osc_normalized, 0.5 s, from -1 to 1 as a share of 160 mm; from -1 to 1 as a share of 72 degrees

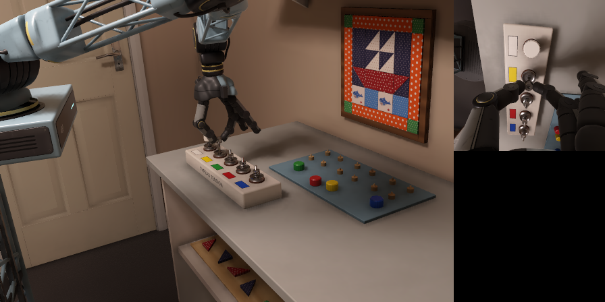R 546 227 110, 0 0 -100, 96 29 0, 13, tips 0 -20 175, 30 100 175, 0 16 177, -30 108 170. Base. Camera 351 -1066 541, 15 93 -35, 98 -19 -8

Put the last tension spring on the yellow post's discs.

[-0.004, 0.002, -0.019, 0.000, 0.000, 0.000, 1.00, 0.000, 0.000, 0.000, 0.000, 0.000, 0.000, 0.000, 0.000, 0.000, 0.000, 0.000, 0.000, 0.000, 0.000, 0.000]
